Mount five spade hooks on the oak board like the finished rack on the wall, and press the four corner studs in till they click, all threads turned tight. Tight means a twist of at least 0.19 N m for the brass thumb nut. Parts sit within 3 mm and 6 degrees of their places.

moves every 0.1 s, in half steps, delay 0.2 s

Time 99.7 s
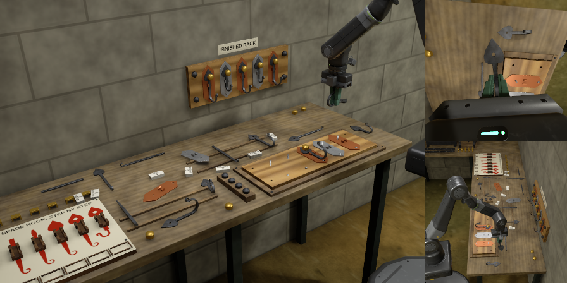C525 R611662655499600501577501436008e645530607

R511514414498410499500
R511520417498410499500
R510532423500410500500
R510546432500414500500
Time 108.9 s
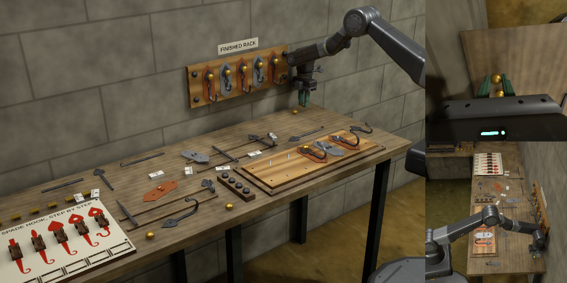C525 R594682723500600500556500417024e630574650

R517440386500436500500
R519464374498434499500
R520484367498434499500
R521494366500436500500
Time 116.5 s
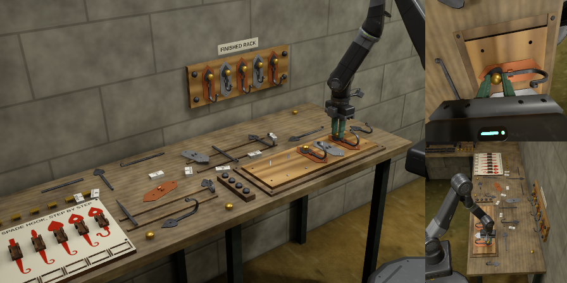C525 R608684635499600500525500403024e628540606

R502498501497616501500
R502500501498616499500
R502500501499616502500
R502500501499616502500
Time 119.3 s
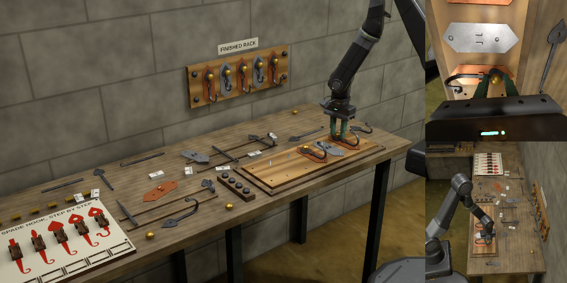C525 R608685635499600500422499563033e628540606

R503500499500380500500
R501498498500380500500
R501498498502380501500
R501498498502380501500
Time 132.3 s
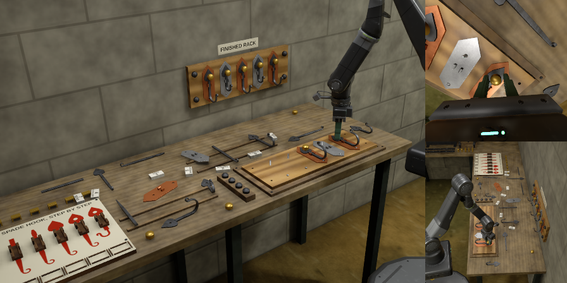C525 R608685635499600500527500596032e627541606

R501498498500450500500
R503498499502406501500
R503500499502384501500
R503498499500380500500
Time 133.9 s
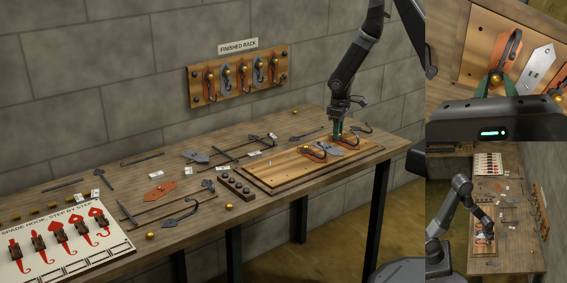C525 R608685635499600500464500407032e627540606

R503500499500380500500
R501498498501380498500
R500498500502380501500
R503498499502380501500
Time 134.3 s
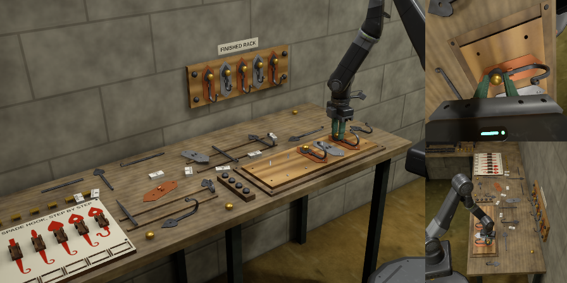C525 R608685635500600500551500414032e627541606

R503498499502380501500
R503498499500380500500
R503500499500380500500
R502500501502380501500
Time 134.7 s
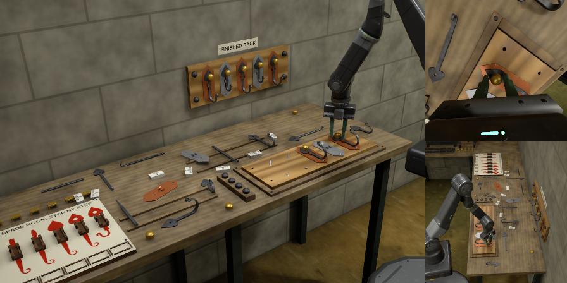C525 R608685635499600500599501486032e627540606

R500498500502380501500
R501498498502388501489
R501498498500430500500
hold
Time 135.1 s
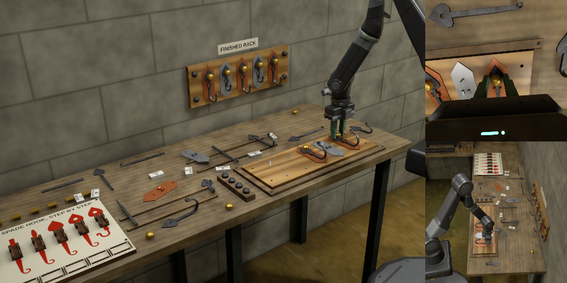C525 R608685635499600500574501567032e627540606

hold
hold
hold
R503500499500550500500
R503500499500598500500
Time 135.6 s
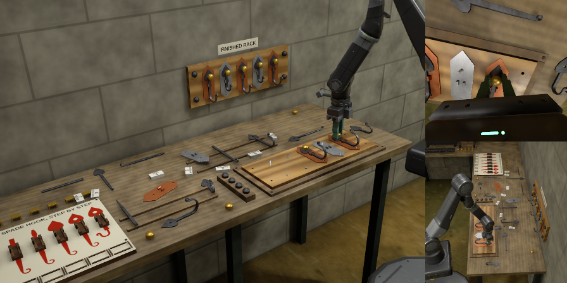C525 R608685635499600500567501575024e627541606

R503500499500618500500
R501500498500620500500
R501500498500620500500
R501500498499620502500
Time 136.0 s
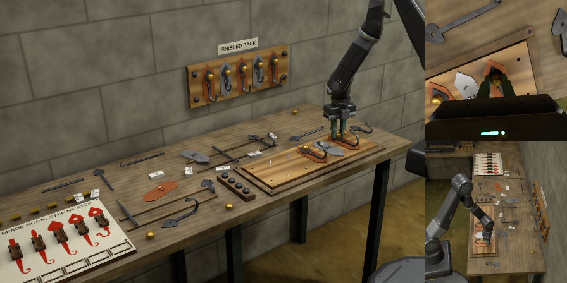C525 R608685635500600500600500504024e627541606

R501500498499620502500
R501500498498620499500
R501500498498620499500
R500500500499620502500
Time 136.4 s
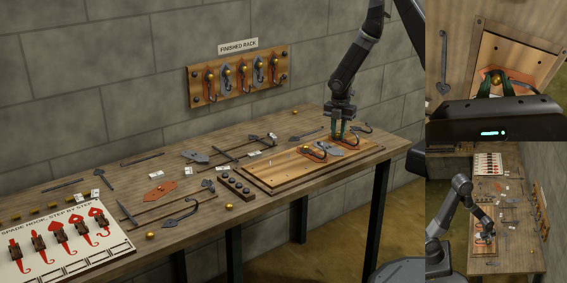C525 R608685635500600500565500424024e627541606

R500500500499620502500
R500500500500620500500
R500500500500620500500
R500500500499620502500
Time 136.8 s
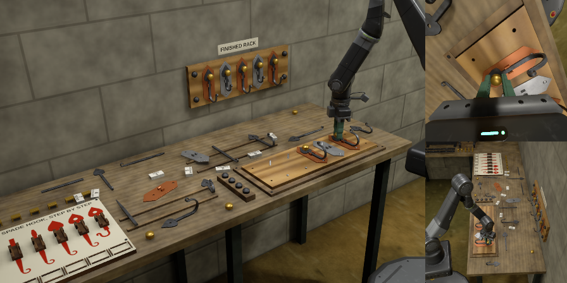C525 R608685635500600500482500402024e627541606

R500500500499620502500
R499500502499620502500
R499500502499620502500
R499500502499622502500
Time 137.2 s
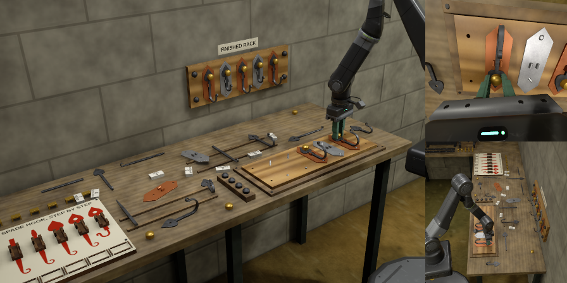C525 R608685635499600500412500453024e627541606

R501500503500622500500
R502500501500620500500
R502500501499620502500
R502500501499620502500
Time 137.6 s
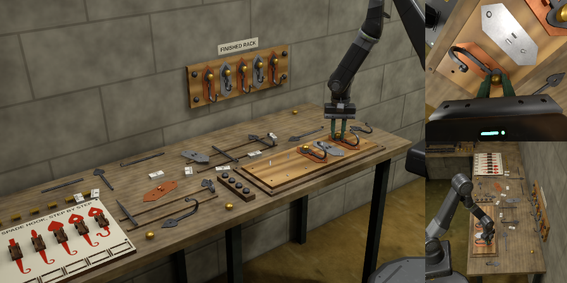C525 R608686635500600500408500540024e627541606

R502500501500620500500
R502500501500620500500
R502500501500620500500
R502500501499612502509
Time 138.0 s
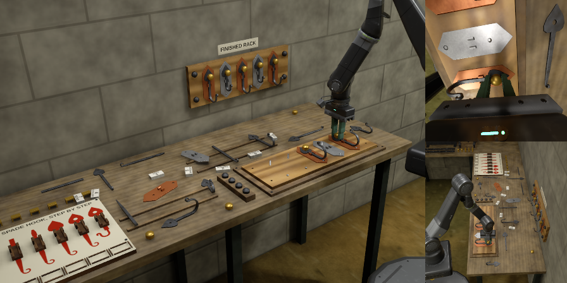C525 R608686635500600500474500597024e627541606

R502500501500570500500
R503500499500526500500
hold
hold
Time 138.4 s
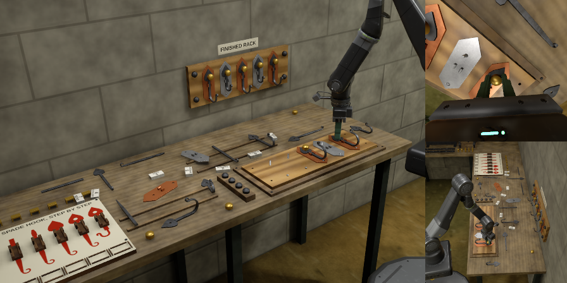C525 R608686635499600500528500596024e627541606

hold
R503498499500492500500
R503498499500452500500
R500498500502408501500
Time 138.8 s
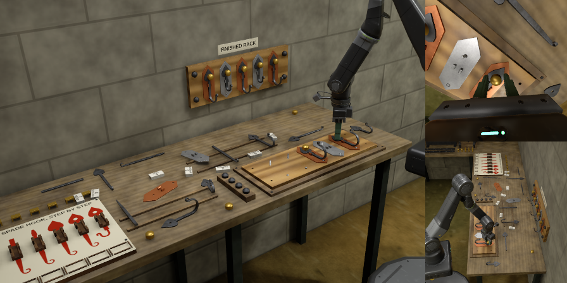C525 R608686635499600500526500597033e627541606

R500498500502388501500
R503498499500384500500
R503500499500384500500
R503500499500384500500
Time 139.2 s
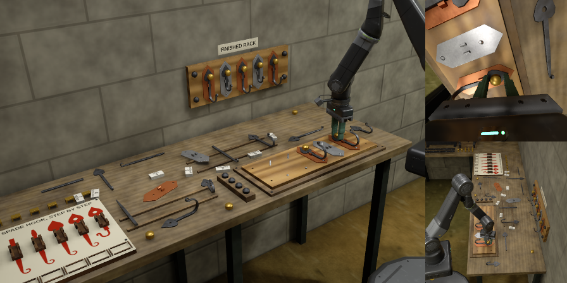C525 R608686635499600500452500588033e627541606

R501498498502384501500
R501498498502384501500
R503498499500384500500
R503500499501384498500
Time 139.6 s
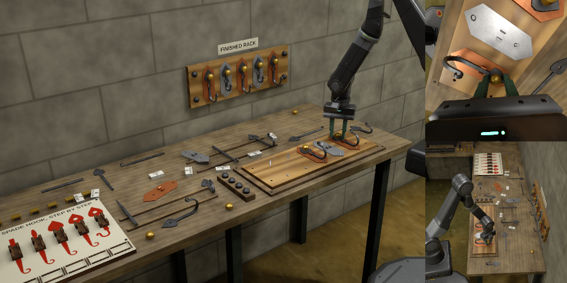C525 R608686635499600500402499520033e627541606

R502500501502384501500
R501498498502384501500
R503498499500384500500
R501498498501384498500
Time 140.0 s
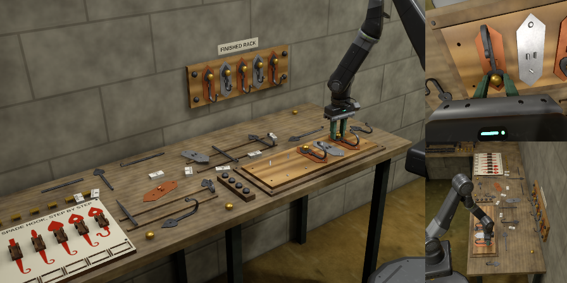C525 R608686635499600500421499438033e627541606

R502500501502384501500
R503498499502392501492
R503498499500432500500
hold
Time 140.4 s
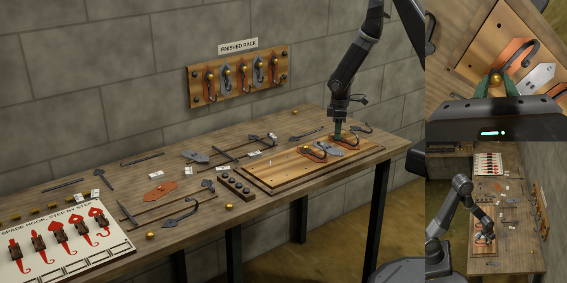C525 R608686635499600500494500400033e627541606

R501500498500496500492
hold
R502500501500500500492
hold
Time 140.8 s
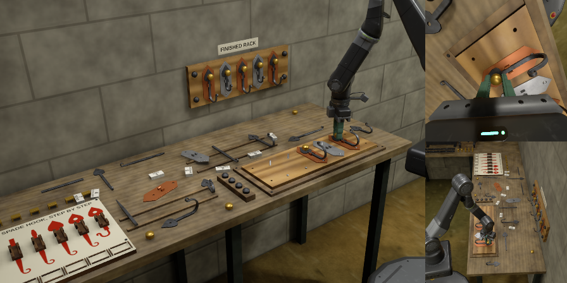C525 R608686635499600500506500400024e627541606

hold
R502500501500550500500
R502500501500598500500
R502500501500616500500
R502500501500618500500
R501500498500620500500
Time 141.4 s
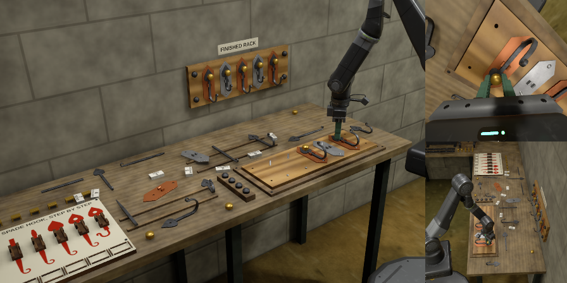C525 R608686635499600500451500413024e627541606

R501500498498620499500
R501500498497618501500
R502500501499612502500
R502500501500582500500
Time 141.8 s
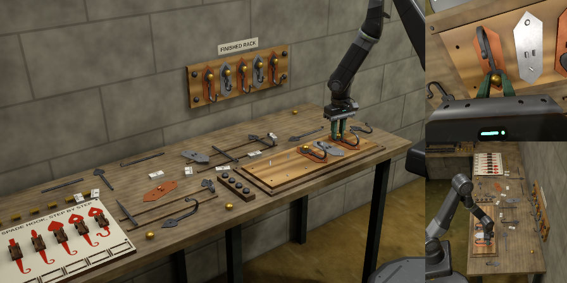C525 R608686635500600500401500483024e627541606

R500500500500552500500
R500500500500538500500
R500500500500536500500
R500500500500536500500
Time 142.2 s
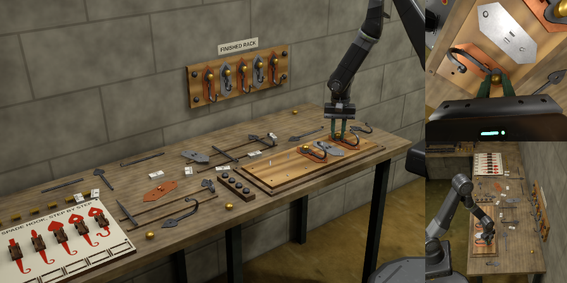C525 R608686635500600500405500530024e627541606

R500500500500536500500
R500500500500536500500
R500500500500536500500
R500500500501536503500
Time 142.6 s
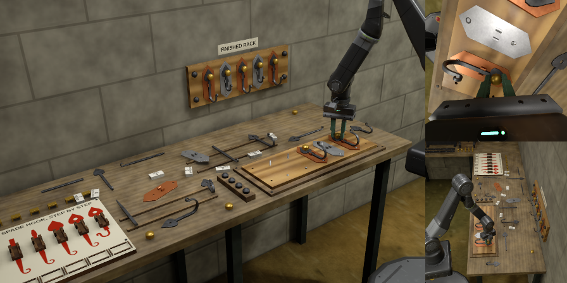C525 R608686635500600500416500554024e627541606

R500500500501534503500
R500500500500526500500
R500498500500516500500
R500498500500512500500
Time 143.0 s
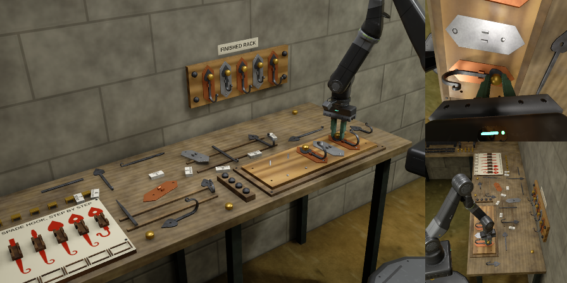C525 R608686635500600500431500573024e627541606

R500498500500512500500
R500498500500512500500
R500498500502514501500
R500498500501522503500
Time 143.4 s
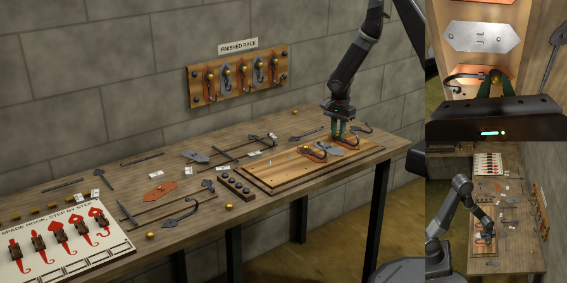C525 R608686635500600500438500578024e627541606

R500498500499530502500
R502498501500536500500
R502498501500536500500
R501498498500490500500
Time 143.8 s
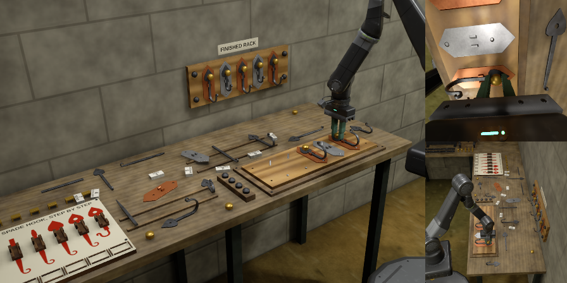C525 R608686635500600500454500589024e627541607

hold
hold
hold
hold
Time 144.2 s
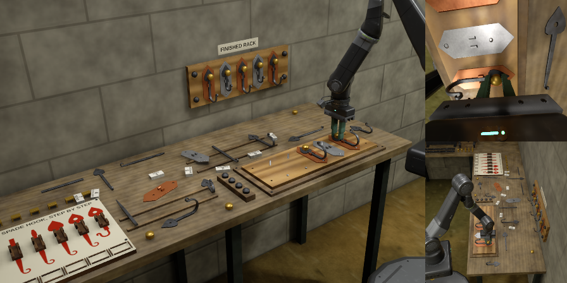C525 R608686635500600500451500587024e627541606

R503500499500526500500
R502500501500552500500
R502498501500564500500
R502498501499564502500
R500498500499562502500
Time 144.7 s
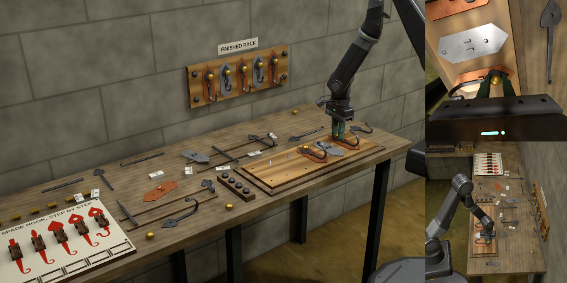C525 R608686635500600500473500596025e627541607

R502498501500558500518
R502500501500538500500
hold
hold
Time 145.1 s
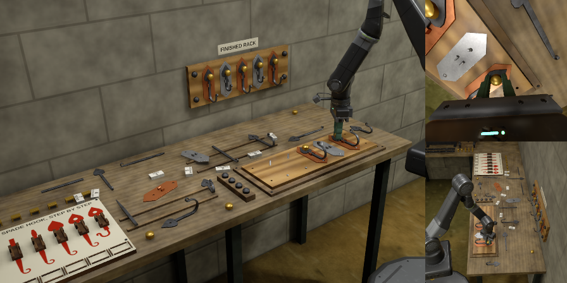C525 R608686635499600499515501599024e627541607

hold
R501498498
hold
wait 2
R503484499
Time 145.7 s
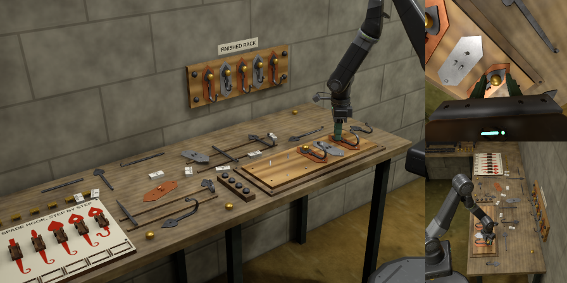C525 R608686635499600499518501598042e627541607

R504466500500498500500
R508444502502484501500
R515426506502462501486
R528424515501432498500
R544434524501408498500
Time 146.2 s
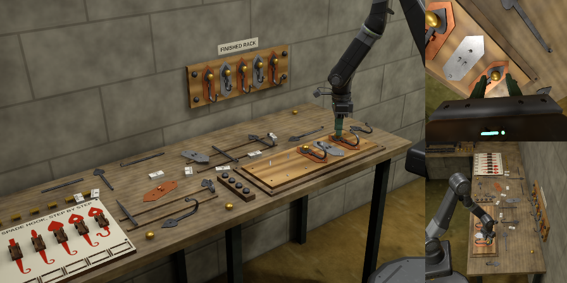C525 R609677635499600500509500600042e636533603

R557450534500398500500
R567466539500396500500
R573482542501394498500
R574494543501394498500
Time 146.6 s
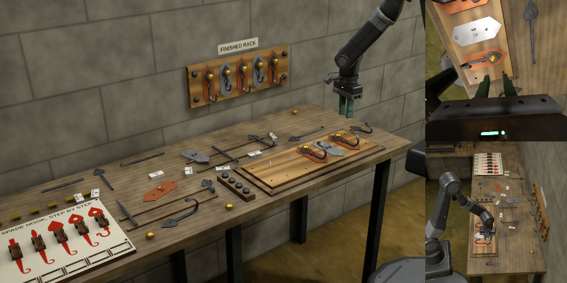C525 R619664641499600500445500583028e650527602

R574506543501394498500
R571518541500394500500
R564536537500396500500
R553550532503398499500
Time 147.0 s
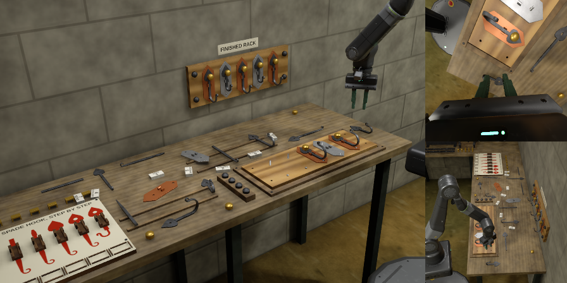C525 R635664651499600500402500519028e656526609

R536558522503412499500
R520558509501434498500
R508548502500462500500
R503530499
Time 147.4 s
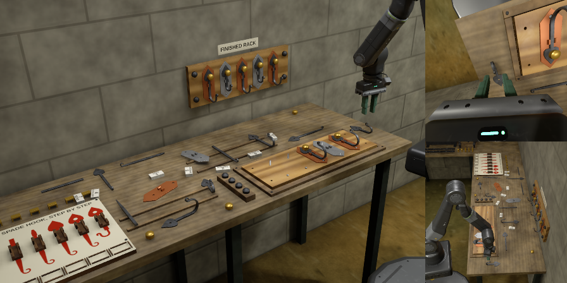C525 R644675657500600500412499453028e652533621

R501512498
hold
R501500498
hold
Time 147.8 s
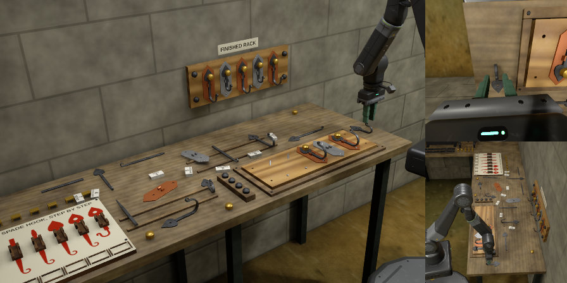C525 R645681657499600500418499443028e650536624

hold
R501498498
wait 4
R501508498
R501522498500498500500
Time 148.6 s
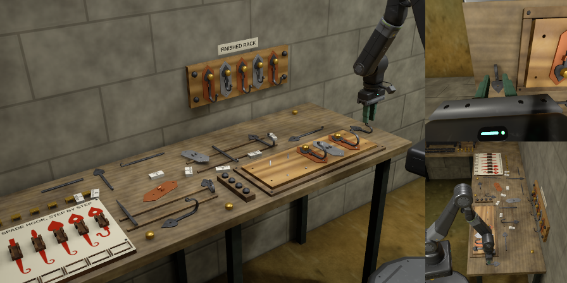C525 R645681657500600500418499443028e650536624

R498536499
R498544499
R501540498503500499500
R501530498
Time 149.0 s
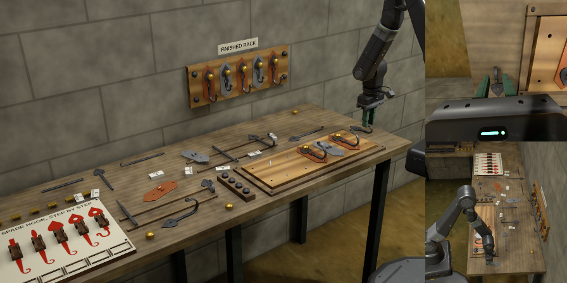C525 R645688657500600499418499443028e646541629

R501520498500500500500
R501512498
hold
R501500498
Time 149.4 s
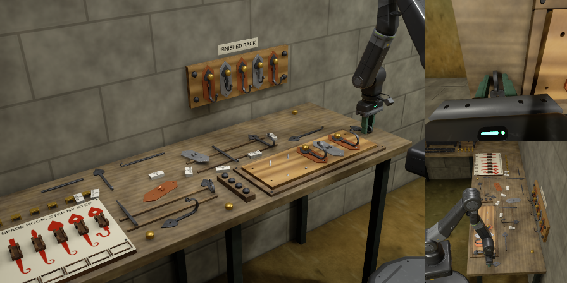C525 R645693657500600500418500443028e643545633

R501498498500500500472
hold
hold
hold
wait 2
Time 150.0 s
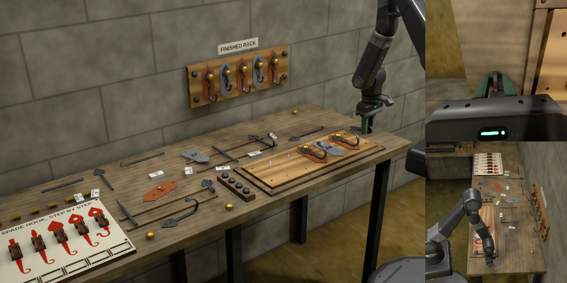C525 R645693657500600500418500443016e643545633

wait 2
R501484498
R501466498
R497442496
R491422491
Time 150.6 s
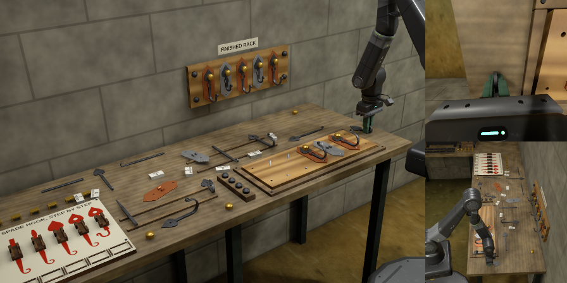C525 R645691657500600500418500443009e645543630

R477408476
R460404460500502500500
R439418441
R421436424500502500500
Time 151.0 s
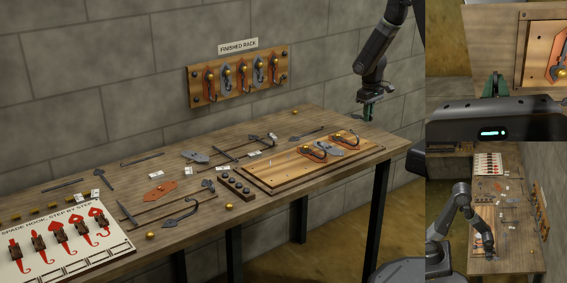C525 R641674654500600500418500443009e652530614

R409462411500504500500
R405484407499504502500
R402502408499504502500
R402516408
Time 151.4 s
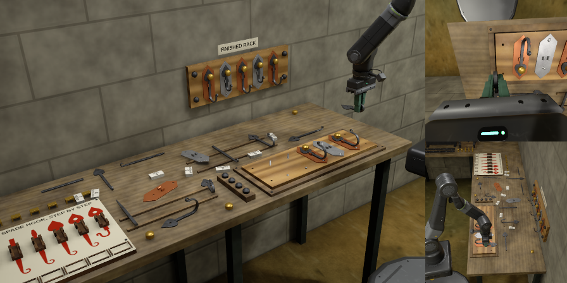C525 R624662637501600501417501445009e651525597

R409538413497504501500
R419558423
R445568447499502502500
R472568471
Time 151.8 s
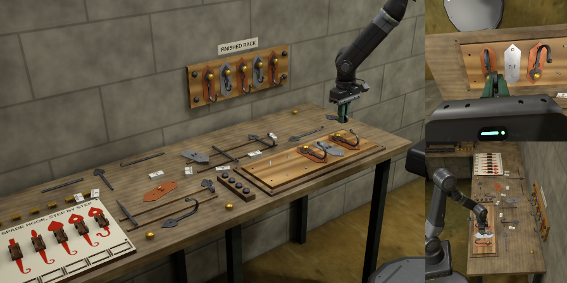C525 R604668618501600500415501447009e637530589

R491552491
R498534499
R501516498
hold
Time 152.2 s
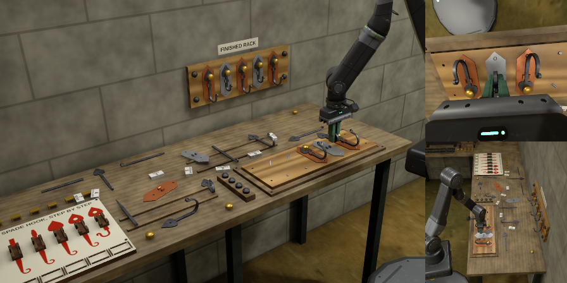C525 R598680612500600500415500448009e625537589

hold
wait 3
R504500502
hold
hold
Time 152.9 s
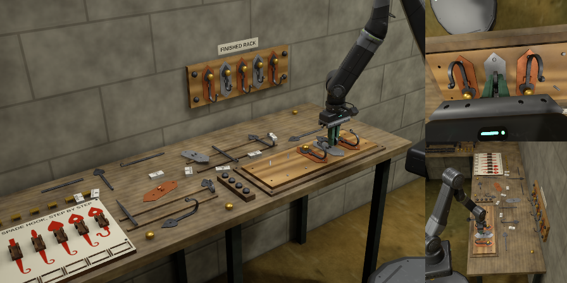C525 R598682612500600500415500448009e625537589

R502498501
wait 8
R503500499
R501502498
R501506498
